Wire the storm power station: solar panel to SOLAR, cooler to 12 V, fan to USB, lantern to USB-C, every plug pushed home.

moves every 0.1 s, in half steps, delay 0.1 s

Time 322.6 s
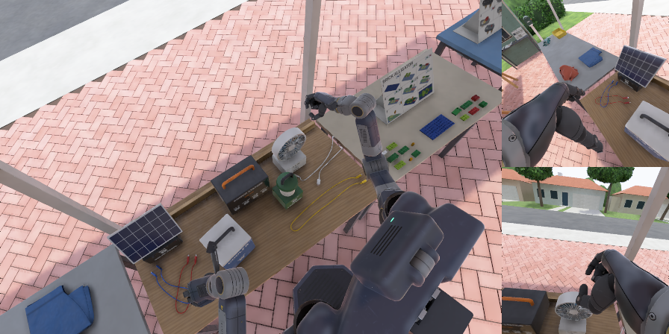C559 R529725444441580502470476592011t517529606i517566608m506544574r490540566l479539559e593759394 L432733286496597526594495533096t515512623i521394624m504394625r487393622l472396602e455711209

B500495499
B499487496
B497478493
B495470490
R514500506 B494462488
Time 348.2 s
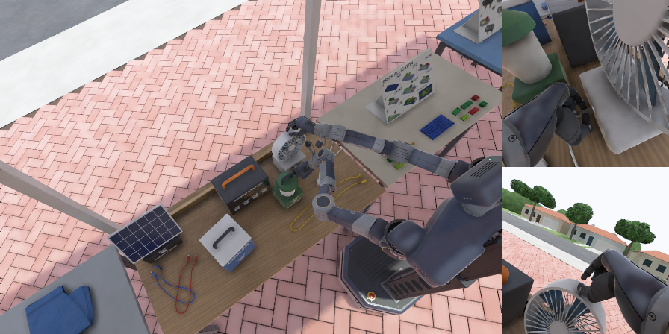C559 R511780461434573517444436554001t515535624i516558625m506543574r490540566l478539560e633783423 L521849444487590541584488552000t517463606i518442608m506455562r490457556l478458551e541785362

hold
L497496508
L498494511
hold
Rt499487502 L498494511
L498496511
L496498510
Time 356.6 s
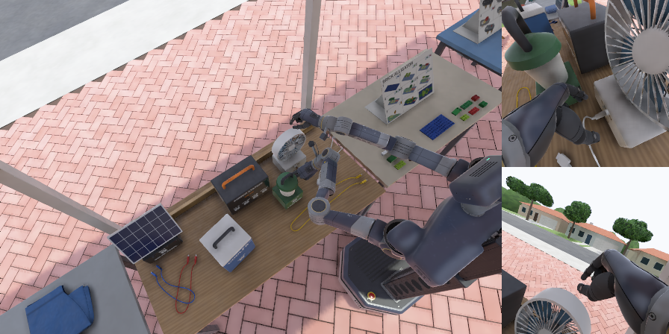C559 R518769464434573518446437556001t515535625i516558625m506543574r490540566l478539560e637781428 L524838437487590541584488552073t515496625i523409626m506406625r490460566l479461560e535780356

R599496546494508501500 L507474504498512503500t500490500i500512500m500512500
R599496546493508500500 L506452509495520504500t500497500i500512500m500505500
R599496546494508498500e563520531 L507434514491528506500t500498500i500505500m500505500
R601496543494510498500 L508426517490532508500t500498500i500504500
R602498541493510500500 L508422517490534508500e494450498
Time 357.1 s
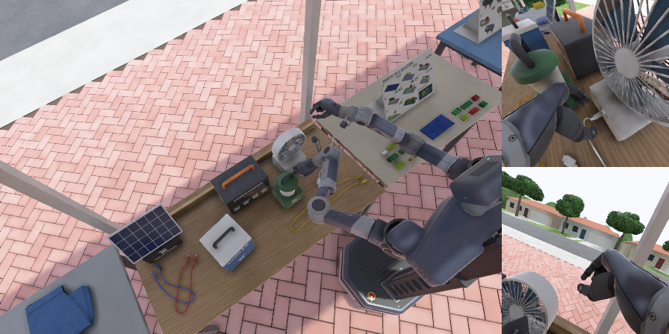C559 R544768477436574520451440563000t515535625i516558625m506543574r490540566l478539560e654790437 L525829439490591539591493540051t515486625i524420625m506420625r490460566l479461560e534775356

R602498537491510499500 L506422513490534508500t500498499m500502499r500500499e493448493
R604496533491510499500 L501424506490534508500t500490498i500506499m500506498r500500497l500500498e494452491
R604496531491510499500 L495428497490534508500t500500499i501500500m500501500r500500499l500499500e490458479
R605498529489512498500 L489434491490536505500t500502500i500499500m500499501r500500501l500500501e488462474
R603498528489512498500 L485438483490536505500m500497501l500500501e487466465
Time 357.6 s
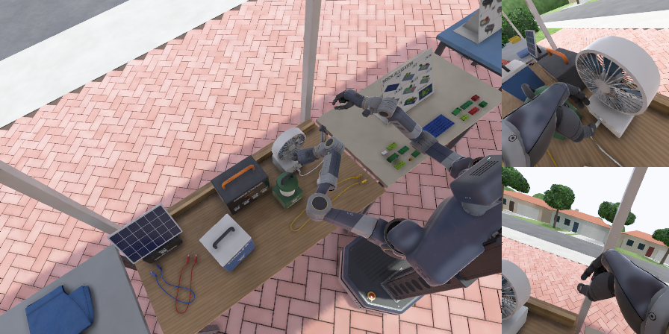C559 R572767487437575521458445572000t515535625i516558625m506543574r490540566l478539560e671797441 L526809442494594533600503509038t515479624i524426625m506426624r490460565l479461559e532762353

R603496528491510499500 L479440477490534505500e485470457
R604496526490510501500 L476444471490534505500e485472453
R605498525488512500500 L475448465488534507500e486476448
R606496520487514499500 L473454461487536506500e488478448
R606496516486514500500 L473460461488536504500
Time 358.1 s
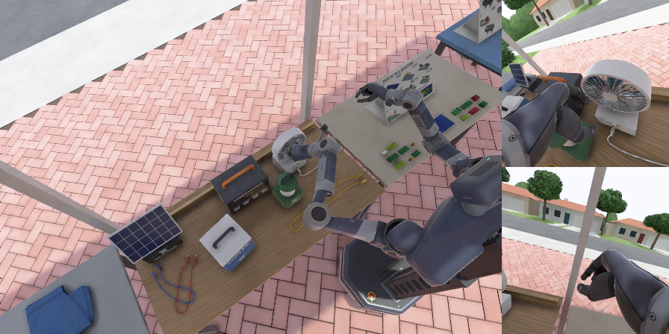C559 R600767495440577520467453582000t515535625i516558625m506543574r490540566l478539560e686800441 L520794435498597523597508475045t515483624i524423625m506423625r490460566l479461560e527753340

R606496516486514500500 L474466459488534504500
R606496513486514500500 L476472456488534504500e490514456
R607496511486516500500 L475478453488534504500e490524456
R607496511486516500500 L475484453488534504500
R602494511486514500500 L475486453487534506500
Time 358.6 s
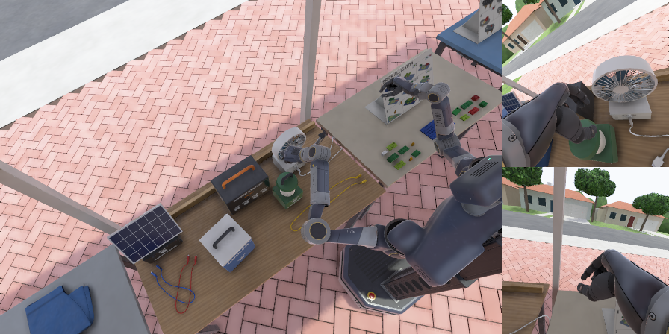C559 R630766499442579518479464591000t515535625i516558625m506543574r490540566l478539560e698802439 L513785424500599512583506444045t515483624i524423625m506423625r490460566l479461560e525753326

R596494509487514501500e541490495 L476488452485534505500
R578496507490512501500e534492495 L479492455488532504500
R554498504493506500500e523494498 L481494462491526504500
R529498502496504500500 L487496473492518502500
R512498500497502501500 L493496481494512501500
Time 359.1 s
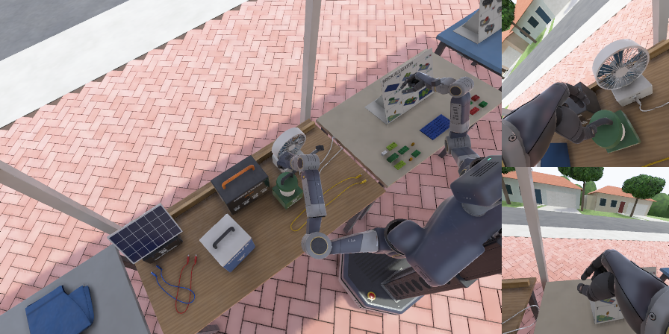C559 R653766501442580516490474596000t515535625i516558625m506543574r490540566l478539560e708800438 L506782412498600501563502422045t515483624i524423625m506423625r490460566l479461560e524755315

L498498489497508501500
hold
L501498498
hold
L501498498
hold
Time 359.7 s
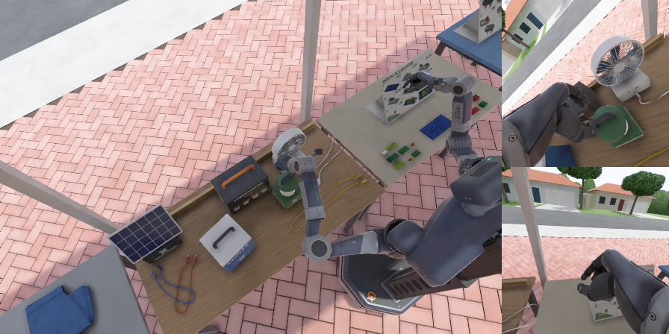C559 R654766501442580515491475596000t515535625i516558625m506543574r490540566l478539560e708800438 L505782409497600498557500418045t515483624i524423625m506423625r490460566l479461560e524755313

hold
R498500499 L499500497
hold
R499500497
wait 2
L502518497
L502538497
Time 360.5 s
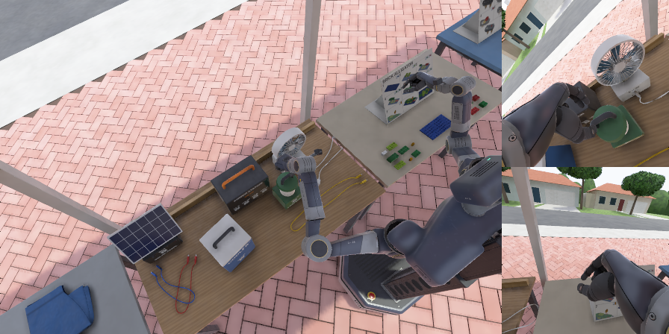C559 R653766501442580515491475596000t515535625i516558625m506543574r490540566l478539560e708800438 L505783409497600498557500418045t515483624i524423625m506423625r490460566l479461560e524755313

L499548497500498500500e498524496
L499548497e499520494
L499542497e499522494
L500536496e499518497
L499530497
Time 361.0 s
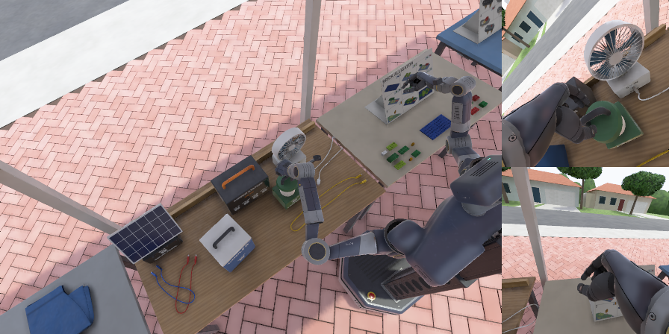C559 R653766501442580515491475596000t515535625i516558625m506543574r490540566l478539560e708800438 L505795409497600498558500419045t515483624i524423625m506423625r490460566l479461560e524761312

L501524498
L501512498
hold
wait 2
Lt500495500i500505500m500505500
hold
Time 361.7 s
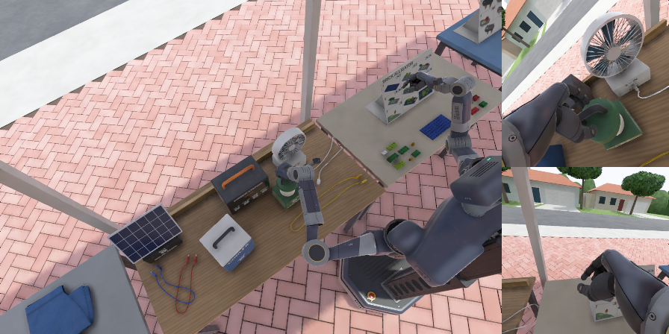C559 R653766501442580515491475596000t515535625i516558625m506543574r490540566l478539560e708800438 L504800409497600498558500419045t515483624i524423625m506423625r490460566l479461560e524764311

Lt500495500i500505500m500505500
Lt500496500i500505500m500505500
Li500505500m500505500
Lt500497500i500505500m500505500
Lt500497500i500505500m500505500
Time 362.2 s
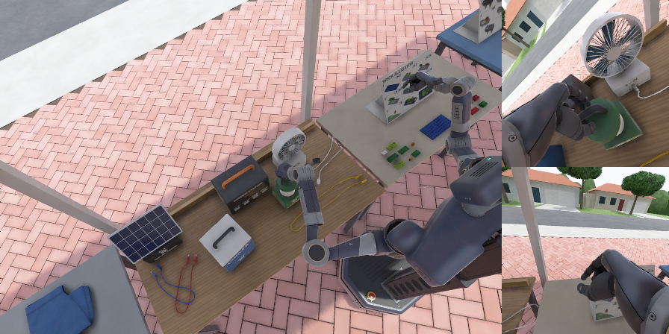C559 R653766501442580515491475596000t515535625i516558625m506543574r490540566l478539560e708800438 L504800409497600498558500419031t515477624i524431625m506431625r490460566l479461560e524764311

Lt500497500i500505500m500505500
Lt500496500i500505500m500505500
Lt500496500i500505500m500505500
Lt500496500i500505500m500505500
Lt499496500i500505500m500505500
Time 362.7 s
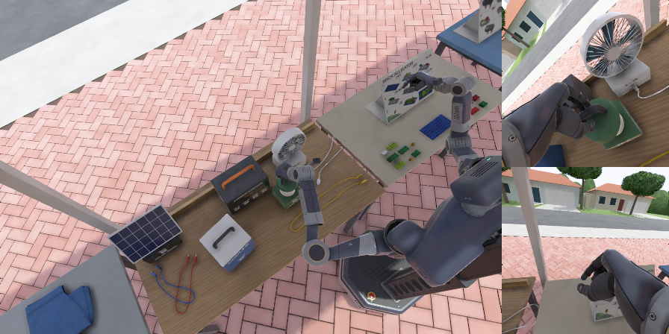C559 R653766501442580515491475596000t515535625i516558625m506543574r490540566l478539560e708800438 L504800409497600498558500419019t516472624i524439625m506438625r490460566l479461560e524764311

Lt499496500i500505500m500505500
Lt500496500i500505500m500505500
Lt500496500i500501500m500501500
Lt500496500
Lt500496500i500499499
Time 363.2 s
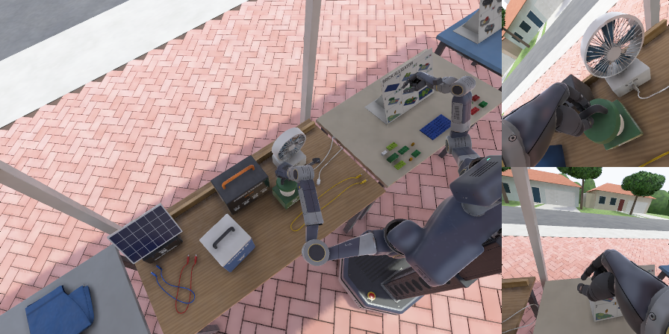C559 R653766501442580515491475596000t515535625i516558625m506543574r490540566l478539560e708800438 L504800409497600498558500419007t515466624i524444626m506444626r490460566l479461560e524764311

Lt500499500i500502499m500502499
Lt502485495i498510497m499510496r500500498l500500499
Lt504470486i496518493m499517491r500500497l501500497
Lt506460477i495523489m498521487
Lr500500497l501499497
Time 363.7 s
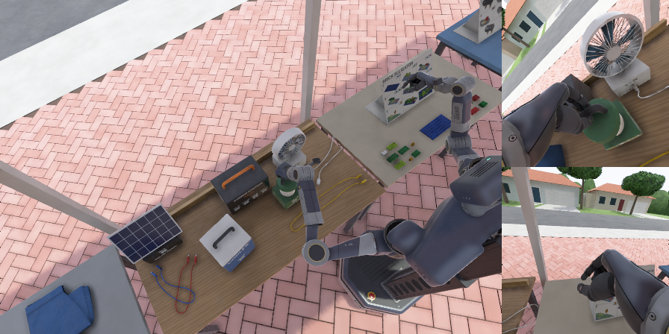C559 R653766501442580515491475596000t515535625i516558625m506543574r490540566l478539560e708800438 L504800409497600498558500419001t515462624i523445625m507446625r490460565l479461559e524764311

Lt505463478i496521489m496518489r500500497l501500497
hold
Lt506464479r500500497l500500498
Ll500500498
hold
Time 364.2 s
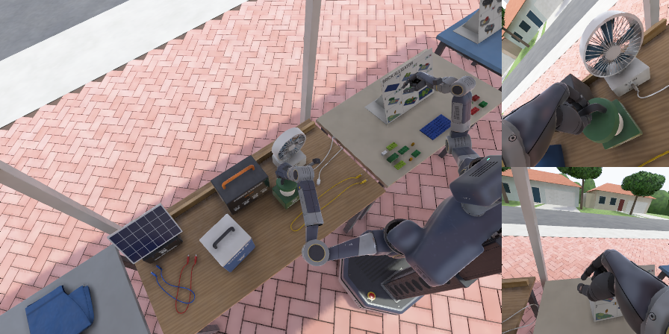C559 R653766501442580515491475596000t515535625i516558625m506543574r490540566l478539560e708800438 L504800409497600498558500419000t515460623i523446625m506448624r490460561l479461555e524764310

L501488498i496522489r500499497l500499498
L501480498
L503474499
L507468500
L516472501502498501500r499499499l500499499
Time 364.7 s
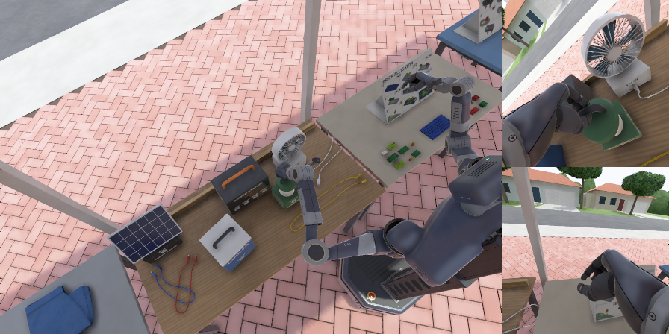C559 R653766501443580515491475596000t515535625i516558625m506543574r490540566l478539560e708800438 L504799409497600497558499419000t515460623i523446625m506448624r491459557l479459552e524764311

L524470503502494501500
L529476507500492500500
L531482508499492502500
L527492506499494502500e499490516
L521496504500496500500e500492512
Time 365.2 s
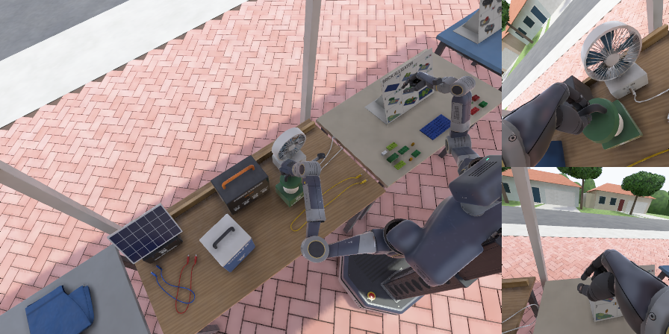C559 R653766501443580515491475596000t515535625i516558625m506543574r490540566l478539560e708800438 L510796411497600498563500422000t514459623i523446625m506448625r490458556l478458551e524761313

L513498501500496500500e499500509
L507500500e499502509
L504502498e500502504
L504504498e499502497
L502502497e499504497
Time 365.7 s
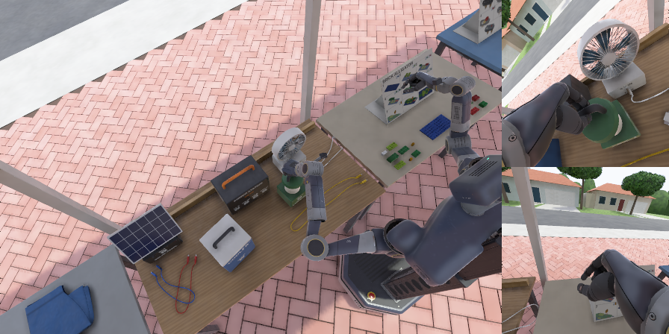C559 R653766501443580515491475596000t515535625i516558625m506543574r490540566l478539560e708800438 L512799411498600497564500423000t514459623i523446625m506448625r490458556l478458551e523761314

L504502498t506465480r500499499e500504504
L504498498e500502504
Le500500504
L502496501
hold
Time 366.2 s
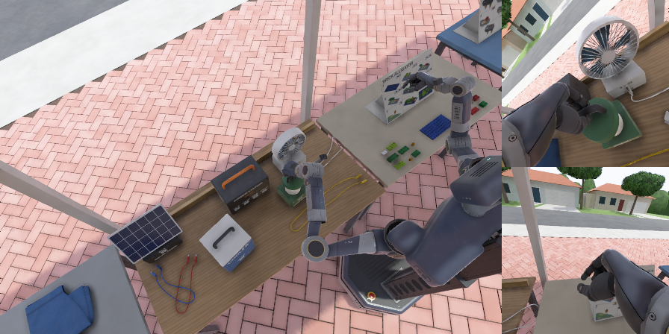C559 R653766501442580515491475596000t515535625i516558625m506543574r490540566l478539560e708800438 L512800411497600498564500424000t514459622i523446625m506448624r490457556l478458551e523763314

L504496500
L506504499t503481492i498511496m500509495
Lt501500500i500501500m500501500
Lt500502500i500498500m500498500
L503502502t500502500i500497500m500497500
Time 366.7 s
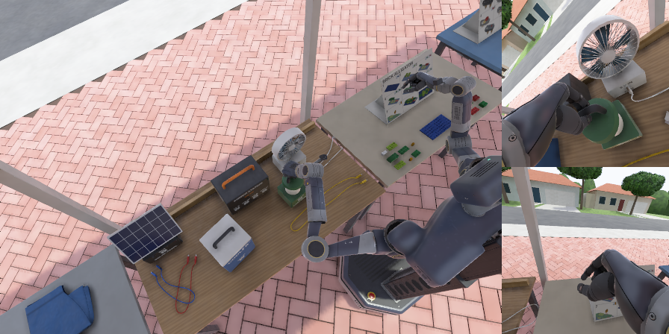C559 R653766501442580515491475596000t515535625i516558625m506543574r490540566l478539560e708800438 L512801411497600498565500424000t513462623i523446625m506448625r490457556l478458551e523763314

Lt500502500i500496500m500496500
Lt501506500i500492500m500490500r500501502l500501501
Lt502517500i501484500m500482500r500502506l501503503
Lt502517501m500484501r500501505l500502505
Lt501510501i501490501r500501503
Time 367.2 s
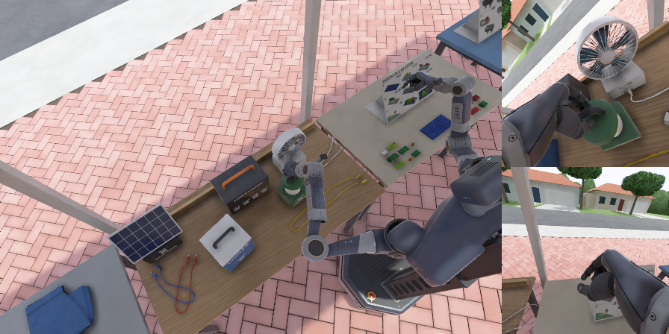C559 R654766501442580515491475596000t515535625i516558625m506543574r490540566l478539560e708800438 L512801412497600498564500423026t514474623i523433625m506433624r490459559l479461553e523763314

Lr500500502l500500502
Lr500500502l501500502
Lt500499500m500499500r500500502
Lr500500502l501500502
Lr500500502l500500502
Lr500500502
Lr500500502l500500502
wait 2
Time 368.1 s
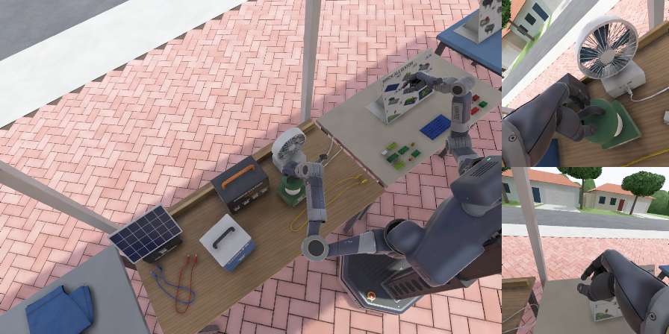C559 R653766501442580515491475596000t515535625i516558625m506543574r490540566l478539560e708800438 L512801411497600497564500423038t515480624i524427626m506427625r490459565l479461559e523763314

L501490498
L501474498e501480503
L501462498
L501456498
L503456499
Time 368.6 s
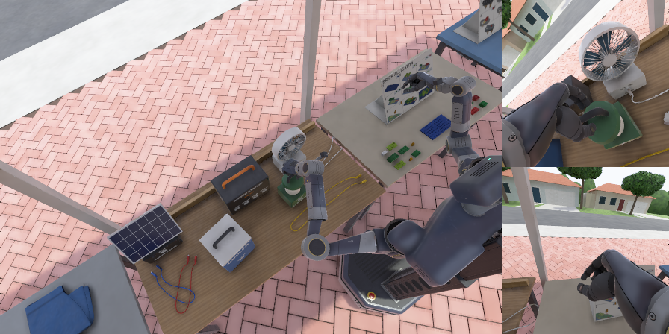C559 R653766501442580515491475596000t515535625i516558625m506543574r490540566l478539560e708800438 L512795411497600497564500423038t515480624i524427626m506427625r490459566l479461560e524760314

L503456499
L503460499
L503466499
L502478497
L501488498
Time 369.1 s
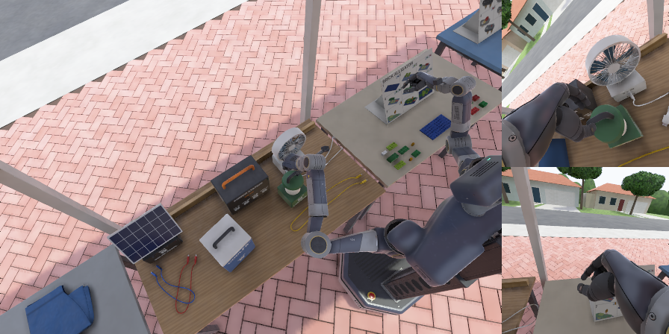C559 R653766501442580515491475596000t515535625i516558625m506543574r490540566l478539560e708800438 L512785412497600497564500423038t515480624i524427626m506427625r490459566l479461560e524755316

hold
L501500498
hold
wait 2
Lt500504501i499495501m500504498
Lt500513502i497484502m499517487
